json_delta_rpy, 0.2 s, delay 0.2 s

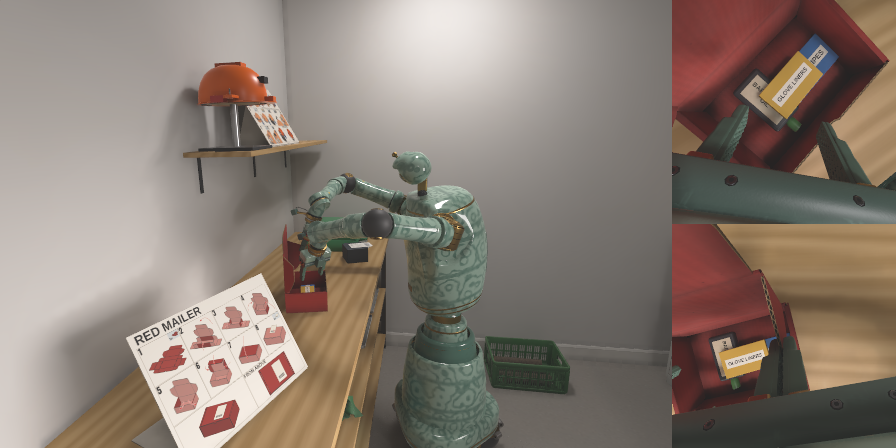R 600 -80 184, 38 -4 -93, -6 -100 2, 2. L 567 76 124, 18 -41 -90, -87 -49 5, 72. Base. Camera 579 1560 668, -7 -97 -23, -100 8 -3

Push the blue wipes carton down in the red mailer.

{"right": {"grip": 0.00}, "left": {"position": {"x": 6.1, "y": -24.7, "z": -27.0}, "rotation": {"roll": -2.3, "pitch": -2.8, "yaw": -11.4}, "grip": 0.71}}
